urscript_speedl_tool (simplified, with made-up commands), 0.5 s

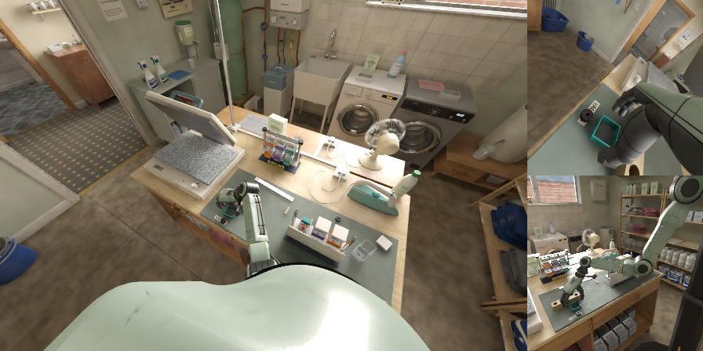R -180 878 486, 0 100 0, -90 0 44, 83, tips 19 5 149, 30 107 150, 9 107 150, -13 48 80. Base. Camera 944, 0 78 63, 100 0 0

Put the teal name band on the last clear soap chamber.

speedl(in_tool([0.002, 0.002, 0.007, -0.01, 0.00, 0.01]), a=5)
rq_move(72)
set_thumb([0.000, 0.000, 0.000])
set_index([0.000, -0.002, 0.000])
set_middle([0.000, 0.000, 0.000])
set_ring([0.000, 0.000, 0.000])
set_base([0.000, 0.000, 0.000])
